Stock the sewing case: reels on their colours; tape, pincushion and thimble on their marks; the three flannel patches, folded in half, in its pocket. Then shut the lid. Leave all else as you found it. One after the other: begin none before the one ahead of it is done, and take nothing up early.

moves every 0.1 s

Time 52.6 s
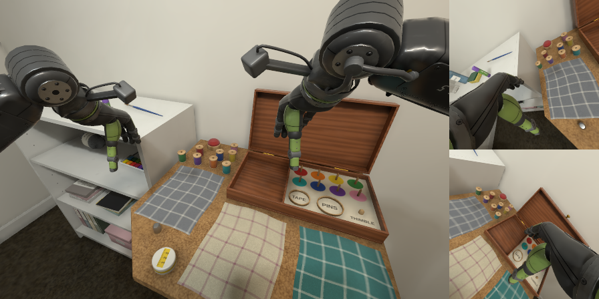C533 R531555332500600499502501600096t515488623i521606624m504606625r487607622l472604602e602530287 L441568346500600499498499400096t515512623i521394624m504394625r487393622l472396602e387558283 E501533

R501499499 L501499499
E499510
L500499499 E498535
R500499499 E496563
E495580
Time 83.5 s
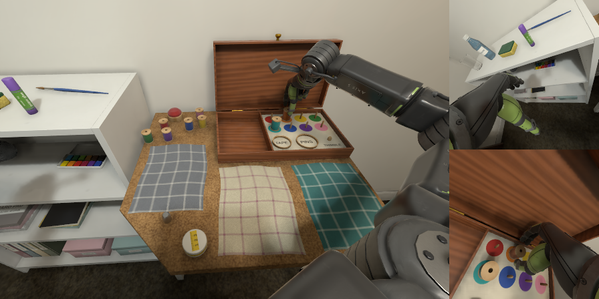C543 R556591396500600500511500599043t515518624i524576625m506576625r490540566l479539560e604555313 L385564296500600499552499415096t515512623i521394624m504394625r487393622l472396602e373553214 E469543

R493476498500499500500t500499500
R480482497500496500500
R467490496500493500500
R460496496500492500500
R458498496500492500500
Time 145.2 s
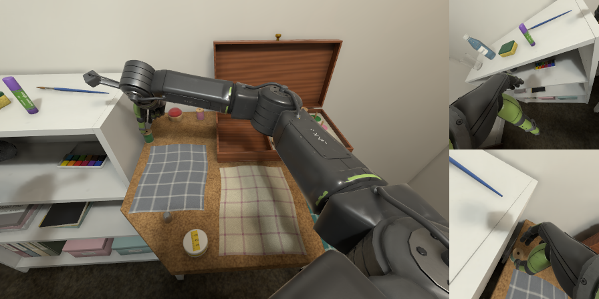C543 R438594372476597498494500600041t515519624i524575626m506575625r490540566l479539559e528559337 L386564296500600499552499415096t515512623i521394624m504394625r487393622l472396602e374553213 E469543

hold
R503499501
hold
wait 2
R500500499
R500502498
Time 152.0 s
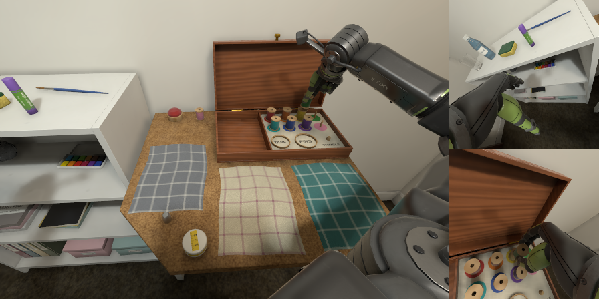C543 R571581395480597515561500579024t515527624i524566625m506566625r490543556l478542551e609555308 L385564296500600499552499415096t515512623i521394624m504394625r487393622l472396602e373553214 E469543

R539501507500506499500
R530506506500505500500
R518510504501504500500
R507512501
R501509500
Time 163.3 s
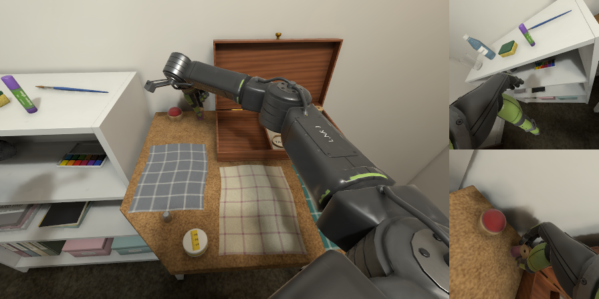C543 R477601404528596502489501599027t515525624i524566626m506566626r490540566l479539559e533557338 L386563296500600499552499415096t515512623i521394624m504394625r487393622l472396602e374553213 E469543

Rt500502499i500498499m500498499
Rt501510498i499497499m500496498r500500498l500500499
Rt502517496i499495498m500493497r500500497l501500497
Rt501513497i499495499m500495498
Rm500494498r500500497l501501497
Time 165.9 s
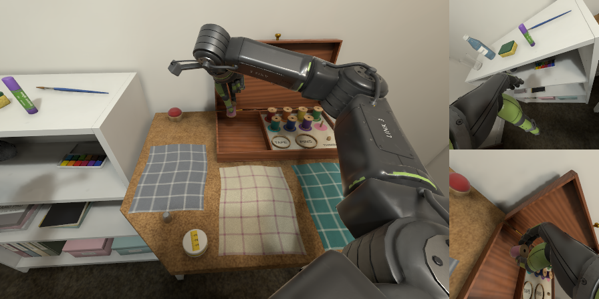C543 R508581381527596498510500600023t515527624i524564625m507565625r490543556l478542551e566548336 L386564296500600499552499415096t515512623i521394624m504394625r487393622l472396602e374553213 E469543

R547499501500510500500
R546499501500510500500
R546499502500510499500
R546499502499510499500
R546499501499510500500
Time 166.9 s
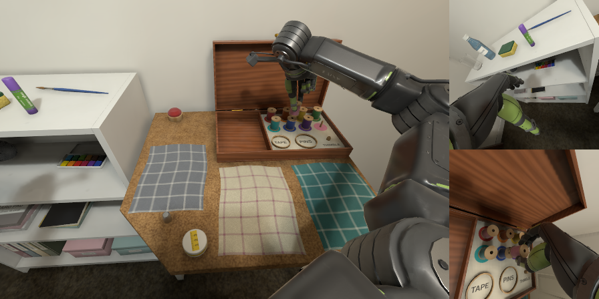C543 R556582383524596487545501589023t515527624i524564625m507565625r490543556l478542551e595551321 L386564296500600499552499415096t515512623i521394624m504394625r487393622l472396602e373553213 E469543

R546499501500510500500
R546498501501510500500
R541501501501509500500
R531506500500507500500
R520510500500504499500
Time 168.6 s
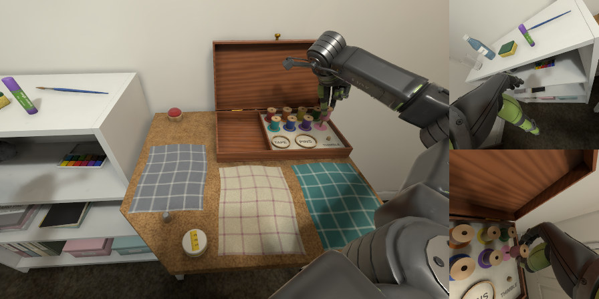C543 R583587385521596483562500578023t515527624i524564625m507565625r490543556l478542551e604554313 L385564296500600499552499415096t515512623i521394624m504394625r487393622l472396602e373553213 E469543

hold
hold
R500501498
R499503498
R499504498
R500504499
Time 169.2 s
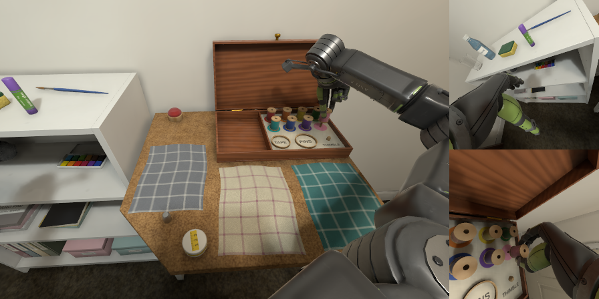C543 R582589385521596483562500578023t515527624i524564625m507565625r490543556l478542551e604554313 L385564296500600499552499415096t515512623i521394624m504394625r487393622l472396602e373553213 E469543

R500505499
R500505499
R500504499
R499504499t502517495
R499504499
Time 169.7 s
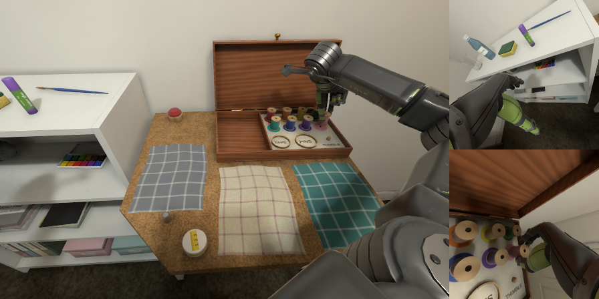C543 R583592385521596483562500578023t515527624i524564625m507565625r490543556l478542551e604555313 L385564296500600499552499415096t515512623i521394624m504394625r487393622l472396602e373553213 E469543

R500504499
R500504499
R500504499
R500504499
R500504499
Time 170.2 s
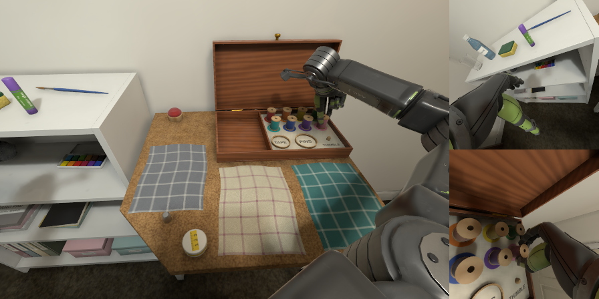C543 R583595385521596483562500578023t515527624i524565625m507565625r490543556l478542551e604555313 L385564296500600499552499415096t515512623i521394624m504394625r487393622l472396602e373553213 E469543

R499502499
R499501499
R500499499
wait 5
R499499499t501508498i499496499m500496499
Rt500501500i500499500m500499500
Rt500498500i500502500m500502500
Rt500497500i500504500m500504500
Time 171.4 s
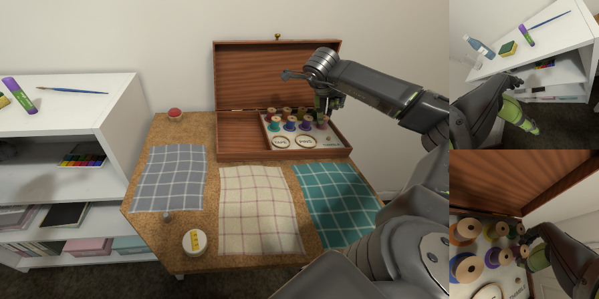C543 R583596385521596483562500578027t515525624i524566626m507567626r490543556l478542551e605555313 L385564296500600499552499415096t515512623i521394624m504394625r487393622l472396602e373553213 E469543

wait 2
Rt500501500
Rt500501500i500501500m500501500r500500501
Rr500497503l500499501
Rr500498506l501498505
Rr500499504l501497505
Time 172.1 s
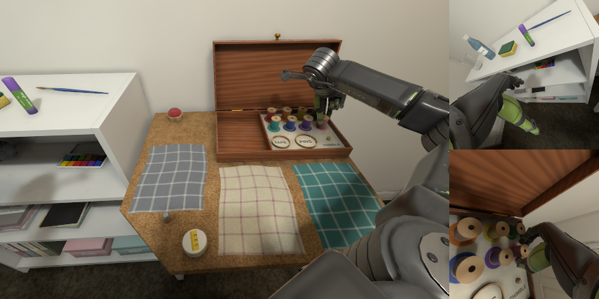C543 R582596385521596483562500578031t515524624i524570626m507570626r490540559l478541552e605555312 L385564296500600499552499415096t515512623i521394624m504394625r487393622l472396602e373553213 E469543

Rr500500503l501498505
Rr500501504l500500503
R500495499i499500500l500500503
R500490499
R499484499r500500502
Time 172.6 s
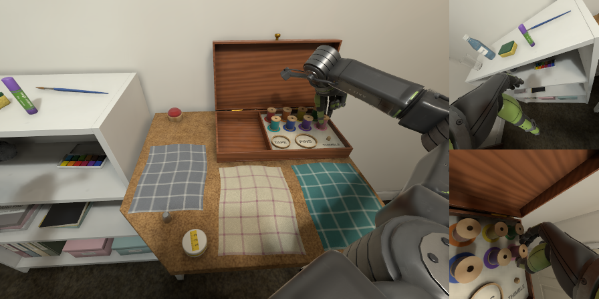C543 R583594385521596483562500578031t515524624i524570626m507570626r490541564l479539559e604555313 L385564296500600499552499415096t515512623i521394624m504394625r487393622l472396602e373553213 E469543

R498479498500499500500l500500501
R495479496501496501500r500499501
R491485492502492503500
R488490490503490504500
R487492489503489504500
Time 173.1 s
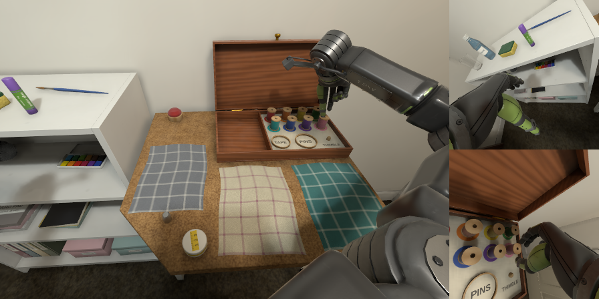C543 R579586382519597487554500584031t515524624i523570626m507570626r490540566l478539560e606555310 L385564296500600499552499415096t515512623i521394624m504394625r487393622l472396602e373553213 E469543

R486494489502488505500
R486494489502488505500
R487494490503488505500
R489495491503490504500
R491496492502492503500
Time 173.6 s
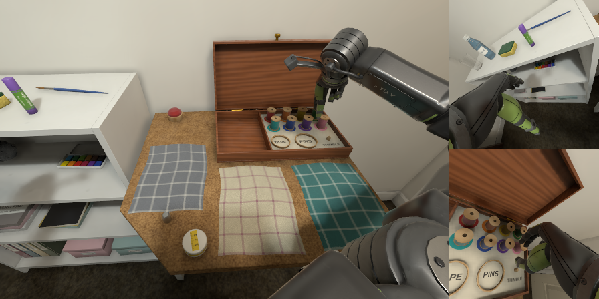C543 R572583378513599495536500593031t515524624i523570626m507570626r490540566l478539560e611555304 L385564296500600499552499415096t515512623i521394624m504394625r487393622l472396602e373553213 E469543

R493496494501494502500
R495497497500496502500
hold
R500499499500500500500
hold
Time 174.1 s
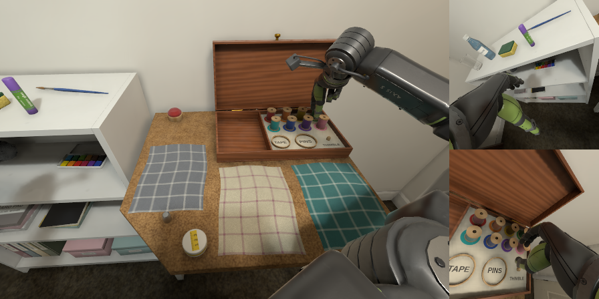C543 R570583376510599497528500596031t515524624i523570626m507570626r490540566l478539560e612556303 L385564296500600499552499415096t515512623i521394624m504394625r487393622l472396602e373553213 E469543

hold
hold
hold
R500500500
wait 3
B496500500
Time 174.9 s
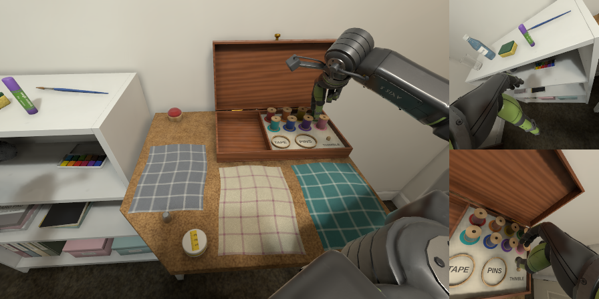C543 R570583376510599497528500596031t515524624i523570626m507570626r490540566l478539560e612556303 L385564296500600499552499415096t515512623i521394624m504394625r487393622l472396602e373553213 E469543

B484500500
B469500500
B455500500
B448500500
B449500500
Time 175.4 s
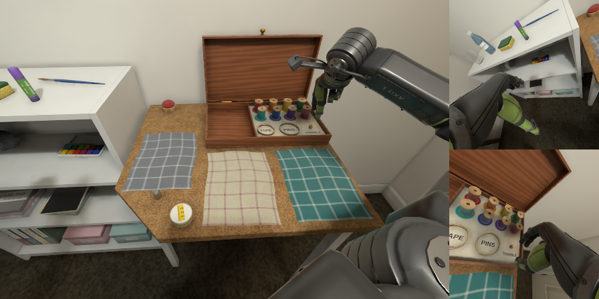C543 R570582376510599497528500596031t515524624i523570626m507570626r490540566l478539560e611556305 L386563295500600500552500415096t515512623i521394624m504394625r487393622l472396602e371553216 E469543

B456500500
R497501503 B469500500
B484500500
hold
hold
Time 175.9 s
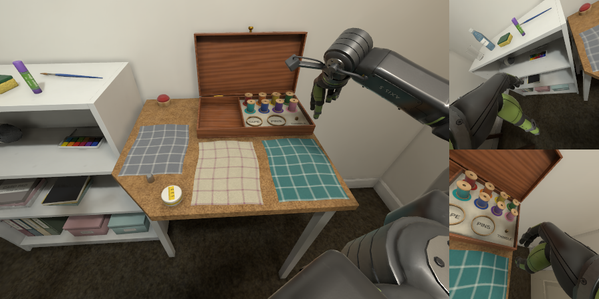C543 R570583377510599497528500596031t515524624i523570625m507570626r490540566l478539560e612556303 L385564296500600499552499415096t515512623i521394624m504394625r487393622l472396602e373553214 E469543

hold
hold
hold
hold
hold
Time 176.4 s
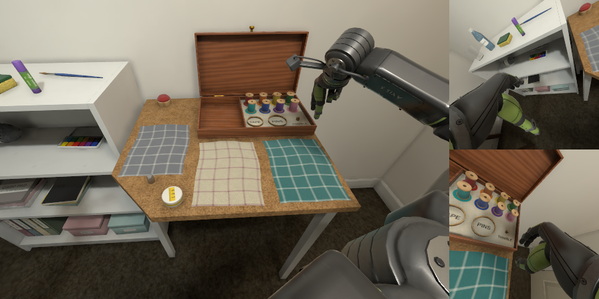C543 R570583376510599497528500596031t515524624i523570626m507570626r490540566l478539560e612556303 L385563296500600500552499415096t515512623i521394624m504394625r487393622l472396602e373553214 E469543

hold
R494499496500498500500t500492500i500508500m500508500
R487500492500496500500t500484500i500516500m500515500
R480500488500494500500
R473500484500491501500
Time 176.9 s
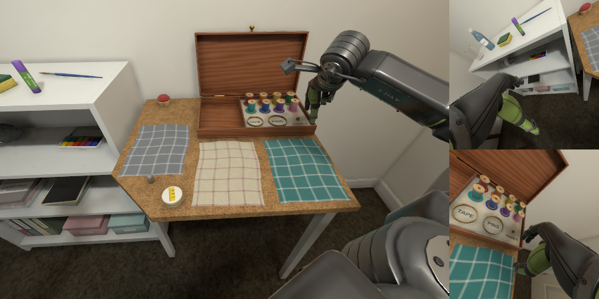C543 R563583372510599498521500598059t515510624i523584626m507584626r490540566l478539560e612556303 L385564296500600499552499415096t515512623i521394624m504394625r487393622l472396602e373553213 E469543

R468501480500489501500
R464502478499488501500
R462502478499487501500
R462501478499487502500
R462501477500488502500
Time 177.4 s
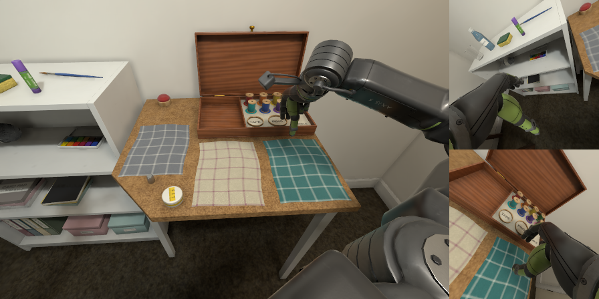C543 R546584362508600499500501600062t515508624i523586626m507585626r490540566l478539560e610555306 L385564296500600499552499415096t515512623i521394624m504394625r487393622l472396602e373553214 E469543

R462502477500488501500
R462502478499487501500
R463501478499487501500
R463501478499488501500
R463502478499488502500e483495517
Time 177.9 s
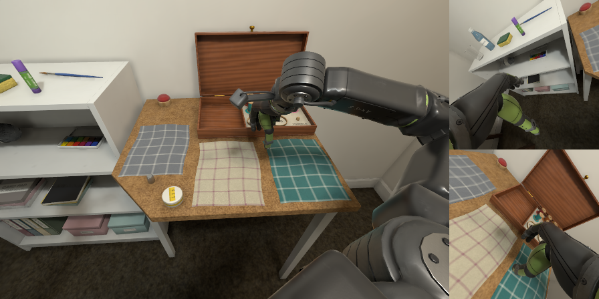C543 R523586348507600500474502597062t515508624i523586626m507585626r490540566l478539560e602554315 L386564296500600499552499415096t515512623i521394624m504394625r487393622l472396602e373553214 E469543

R463502477500487502500e481494517
R463501477500487501500e479494519
R463502478499487501500
R463502478499488502500
R463502478500488502500
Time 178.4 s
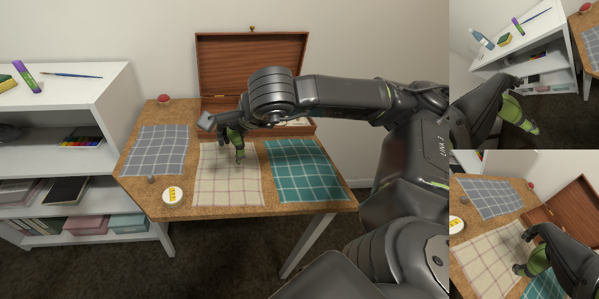C543 R503588336504600500452502588062t515508624i523586626m507585626r490540566l478539560e590551325 L386564296500600499552499415096t515512623i521394624m504394625r487393622l472396602e373553213 E469543

R463501478500487501500
R463501478499487501500
R463502478499488502500e467496515
R463502478500488502500
R463501477500487502500
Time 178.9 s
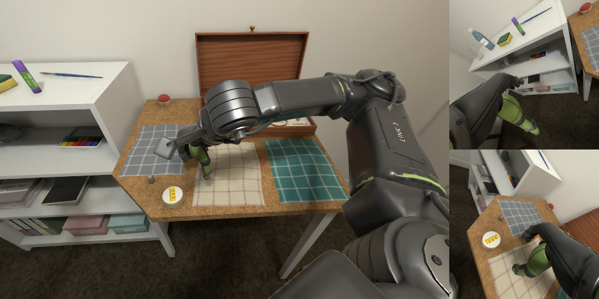C543 R484589325502600501434501576062t515508624i523586626m507585626r490540566l478539560e571550335 L386564296500600499552499415096t515512623i521394624m504394625r487393622l472396602e374553213 E469543

R464502477500488501500
R467504480500489501500
R477511485499491501500
R488517492499495501500
R496518497
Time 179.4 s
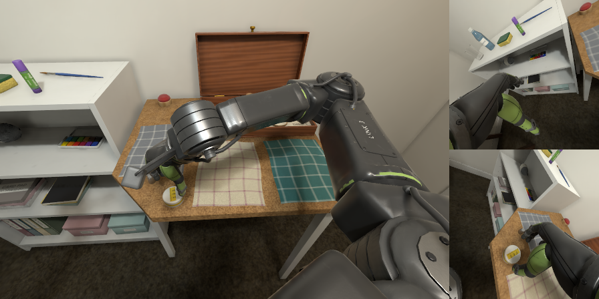C543 R469595316501600500422501562062t515508624i523586626m507585626r490540566l478539560e556552338 L386564296500600499552499415096t515512623i521394624m504394625r487393622l472396602e374553213 E469543

R499515499
R501508499
hold
hold
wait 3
R501498501
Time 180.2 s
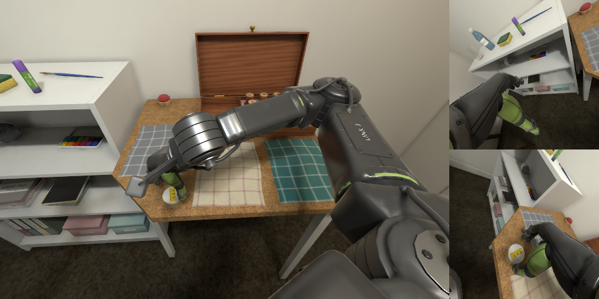C543 R469599316500600500422501562062t515508624i523586626m507585626r490540566l478539560e556555339 L386564296500600499552499415096t515512623i521394624m504394625r487393622l472396602e374553213 E469543

hold
R501499500
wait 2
R501501499
R502503498
R502506498501500501500
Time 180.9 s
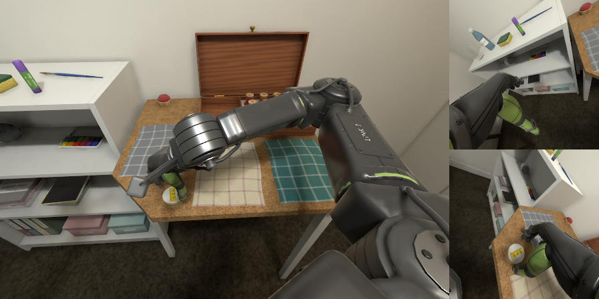C543 R469599316500600500422501562062t515508624i523586626m507585626r490540566l478539560e556555339 L386564296500600499552499415096t515512623i521394624m504394625r487393622l472396602e374553213 E469543

R501509498
R501510498
R501509498
R501507499
R501505500
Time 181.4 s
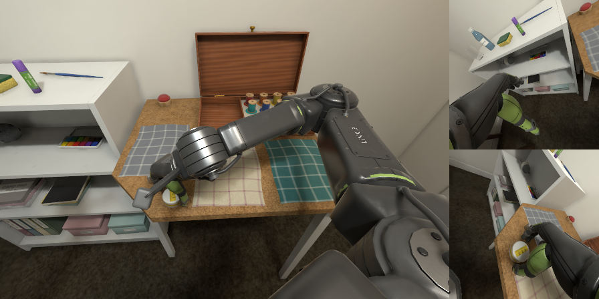C543 R469604316500600501422499562062t515508624i523586626m507585626r490540566l478539560e556558339 L386564296500600499552499415096t515512623i521394624m504394625r487393622l472396602e374553213 E469543

hold
hold
hold
Rt500506500i500495500m500495500
hold
Rt500506500m500495500
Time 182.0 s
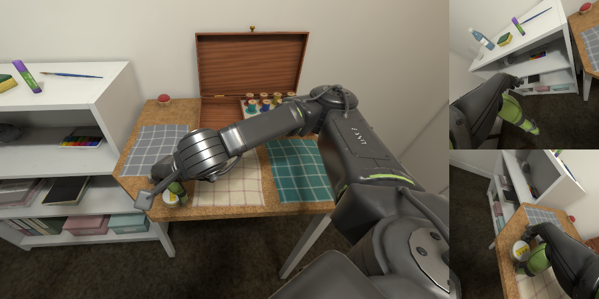C543 R469605316500600501422499562053t515513624i523581626m507581626r490540566l478539560e556559339 L386564296500600499552499415096t515512623i521394624m504394625r487393622l472396602e374553213 E469543

Rt500504500i500495500m500494500
Rt500504500i500495500m500494500
Rt500504500i500495500m500494500
Rt500504500i500495500m500494500
Rt500499500i500495500m500499499
Rt500502500i500499500m500498499
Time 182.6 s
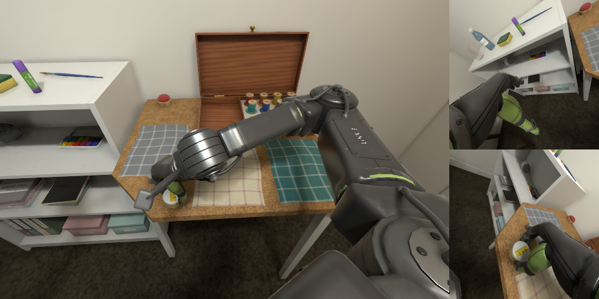C543 R469605316500600501422499562044t515516624i523575626m507574626r490540566l478539560e556559339 L386564296500600499552499415096t515512623i521394624m504394625r487393622l472396602e374553213 E469543

Rt501510499i500497499m500495498r500500499l500500499
Rt501518497i500495499m499492498r500500497l501500497
Rt501519497i499492499m499491498
Rt501518497i499491499m500490498r500500497l501501497
Rr500500497l501500498
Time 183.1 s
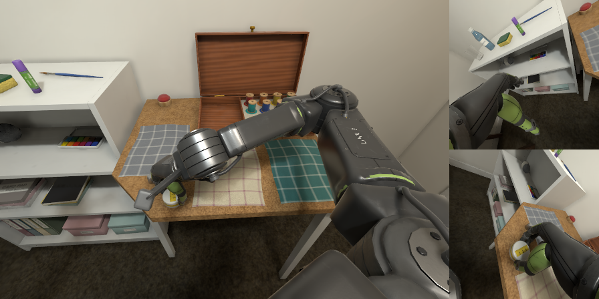C543 R469605316500600501422499562042t515517624i524575626m506574625r490540563l479539557e556559339 L386564296500600499552499415096t515512623i521394624m504394625r487393622l472396602e374553213 E469543

Rt501518497i499491498m500490497l500500498
Rr500500497l500500498
hold
R501496500r499501497l500501498
R502490502
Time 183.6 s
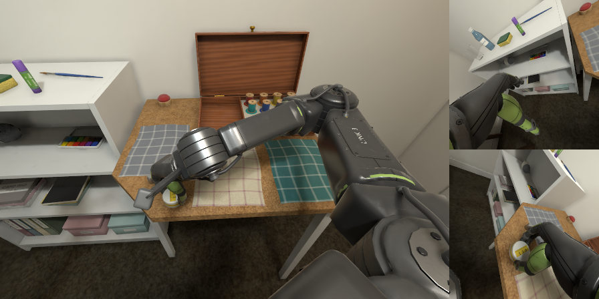C543 R469604316500600500422500562042t515517624i524574625m506573625r490541558l479540553e556558338 L386564296500600499552499415096t515512623i521394624m504394625r487393622l472396602e374553213 E469543

R504483506
R507476509r500501498l500501498
R511475514500503500500
R518481520500508500500
R524488525500511500500m500491498r500502499e527493493
